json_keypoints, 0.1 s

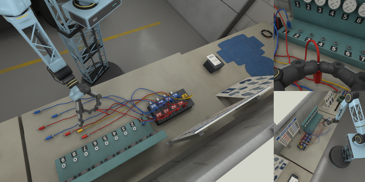R 503 -490 160, 84 -17 -52, -17 -99 5, 0, tips 0 -14 158, 30 108 170, 0 8 161, -30 97 175. Base. Camera 796 -588 907, -19 40 -89, 84 54 6
{"arm": {"points": [402.9, -470.1, 222.5, 505.1, -480.2, 159.6, 501.8, -499.9, 160.6], "thumb": [0.0, -13.8, 158.3], "index": [30.3, 108.0, 170.3], "middle": [0.0, 8.2, 161.1], "ring": [-30.3, 97.4, 175.3]}, "base": [0.0, 0.0, 0.000]}

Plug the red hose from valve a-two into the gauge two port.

{"arm": {"points": [433.0, -431.2, 215.5, 540.6, -452.9, 166.0, 534.9, -472.1, 166.0], "thumb": [0.0, 8.1, 142.1], "index": [30.3, 109.0, 169.9], "middle": [0.0, -25.8, 132.9], "ring": [-30.3, 97.0, 175.5]}}
